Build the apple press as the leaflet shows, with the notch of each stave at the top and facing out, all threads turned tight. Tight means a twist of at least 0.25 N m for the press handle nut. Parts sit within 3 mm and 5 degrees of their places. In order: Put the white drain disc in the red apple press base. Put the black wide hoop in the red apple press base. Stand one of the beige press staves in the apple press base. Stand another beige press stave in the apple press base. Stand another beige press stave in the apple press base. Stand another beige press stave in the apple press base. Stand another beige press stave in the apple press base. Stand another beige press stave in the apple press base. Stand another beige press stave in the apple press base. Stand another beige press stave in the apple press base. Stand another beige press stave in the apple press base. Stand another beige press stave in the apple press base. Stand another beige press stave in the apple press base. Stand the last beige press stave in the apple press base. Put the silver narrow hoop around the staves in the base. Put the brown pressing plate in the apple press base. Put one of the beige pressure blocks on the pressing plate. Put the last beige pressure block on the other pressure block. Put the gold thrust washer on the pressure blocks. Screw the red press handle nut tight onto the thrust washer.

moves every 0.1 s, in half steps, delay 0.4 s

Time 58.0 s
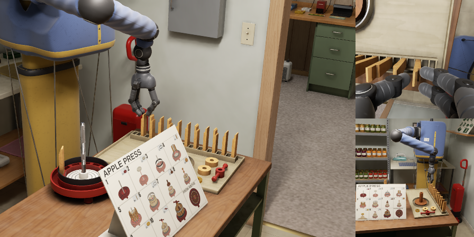C521 R470692768506600497408506540014t500481676i515518678m485518678e434563677

hold
Rt500505500i500496500m500495500
hold
Rt500505500i500496500m500495500
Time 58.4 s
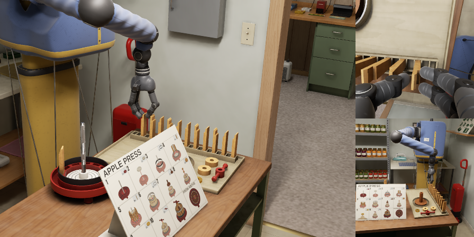C521 R470694768506600497408506540014t500481676i515518678m485518678e434566677

Rt500505500i500496500m500494500
Rt500501500i500501500m500499500
Rt500504498i500497499m500496498
Rt500509495i500494497m500493496
Rt500511495i500491497m500491496
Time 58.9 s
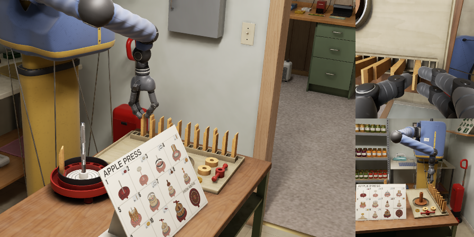C521 R470694768506600497408506540006t500485677i515515678m485514678e434566677

hold
Ri500491497
R501480503
R501450503
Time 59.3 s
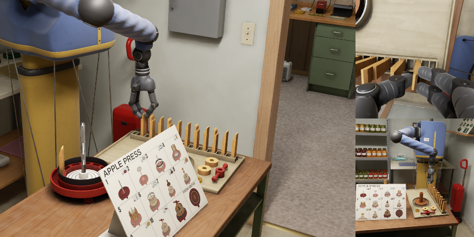C521 R470694768506600497408506540004t500487676i515514678m485513678e434566677

R497422495500498500500e478440484
R492410478502496501500e458424473
R484414453503492499500
R476424420503488499500
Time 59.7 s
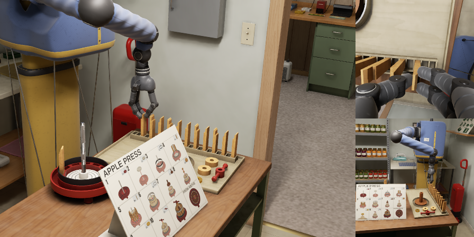C521 R470693768505600498408506540004t500487676i515514678m485513678e434565677

R468440401502484501500
R466440394504484501500e356458432
R469440397504484501500e357458443
R469440397502482501500e356464451
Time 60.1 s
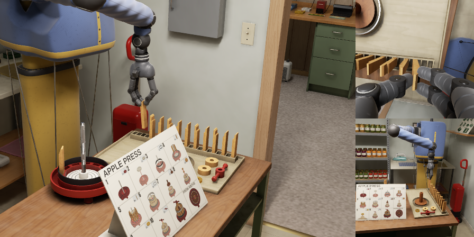C521 R468676763506600499407506537003t500487676i515513678m485513678e426551672

R469440399502482501500e359470461
R469438397502482501500e359474467
R467440396502480501500e370478479
R467440396502480501500e376480486
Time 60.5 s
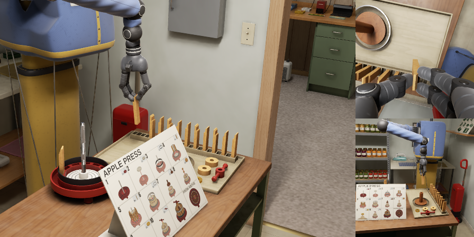C521 R462664741506600502404506526003t500487676i515513678m485513678e398541658

R467440398502480501500e384480493
R465440397501480503500
R462440401503480503500
R459438402503480503500
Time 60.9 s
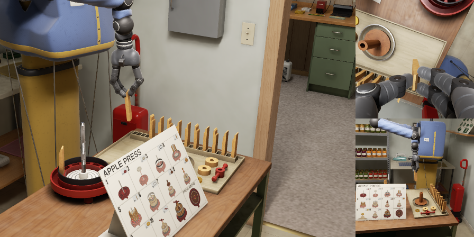C521 R455652719506600505401505513003t500487676i515513678m485513678e369535651

R455440402501478503500e416490505
R452440404501478503500e423486508
R448442411501480503500e432492509
R447444419501482503500e440492509
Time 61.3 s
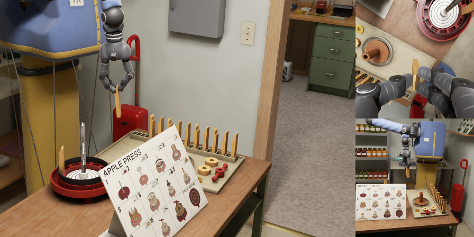C521 R448640697504600509400504498003t500487676i515513678m485513678e347532650

R445452425501482503500e447480514
R440460421501482504500e449462519
R433476416499482504500e454456523
R434506419499482504500e464464519
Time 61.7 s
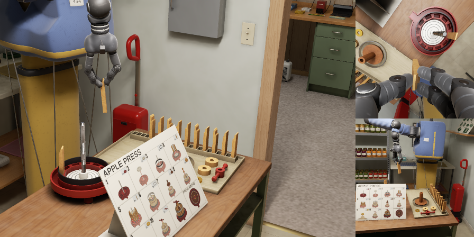C521 R439629679502599512401504485003t500487676i515513678m485513678e330530652

R440540427501482504500e471504505
R452570442501484504500e485534493
R466588457499484504500e496542488
R477594473499484502500e508536488
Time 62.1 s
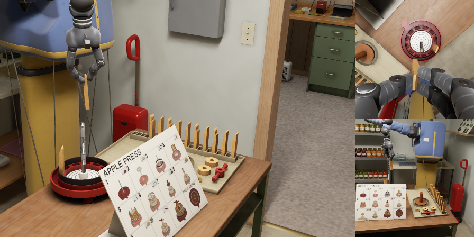C521 R427620662500599514404504472003t500487676i515513678m485513678e318523656

R484594484499486502500e513534487
R489594490499488502500e519534487
R492594493499488502500e523534487
R493594496499488502500e523536487
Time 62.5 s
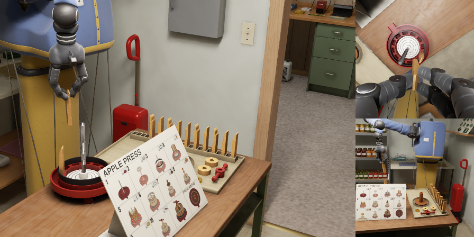C521 R415633646496599515409502459003t500487676i515513678m485513678e314527656

R496590499500490500500e525534487
R497578501500492500500e523536489
R499560504498494499500e516538491
R499534504
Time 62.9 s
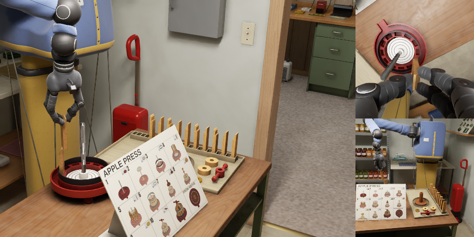C521 R412653643492598516413501450003t500487676i515513678m485513678e318533653

hold
hold
hold
R501510504499496502500
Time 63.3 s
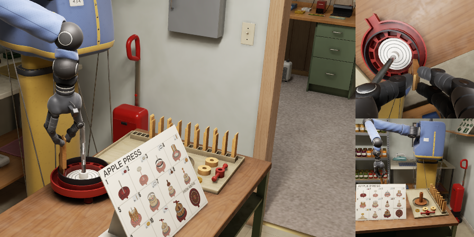C521 R411671642490598516417501445003t500487676i515513678m485513678e323540651

R503524505501492503500
R503528503501494503500
R499520502e506522496
R499508504e503520497
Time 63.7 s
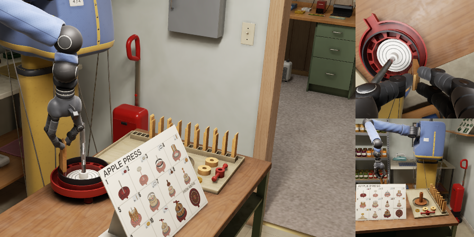C521 R411672642491598515417501445003t500487676i515513678m485513678e323541651

Ri500491496m500491496
hold
R499498504
hold
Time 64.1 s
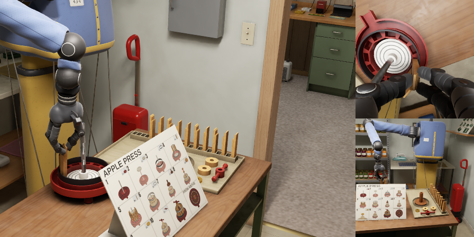C521 R412678642489598516419500442003t500487676i515513678m485513678e326543650

hold
R499504502
R499510502
R502508501
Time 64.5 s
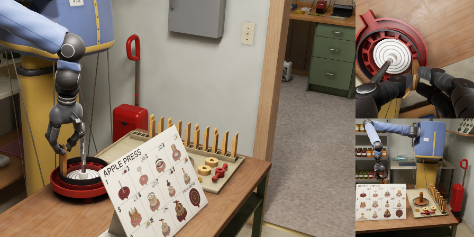C521 R412678643489598516419500442003t500487676i515513678m485512678e326544650

R503502499498500499500
R498498506492500497500
R493496515489500494500e461520504
R489498520487500489500e439536507
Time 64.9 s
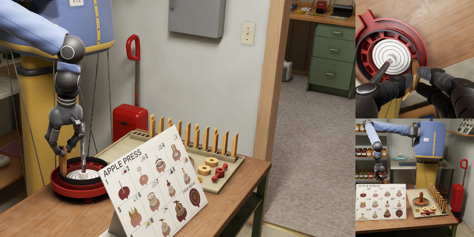C521 R411680642489598516419500442003t500487676i515513678m485512678e326545650

R487500521485500487500
R492500516491500490500
hold
hold
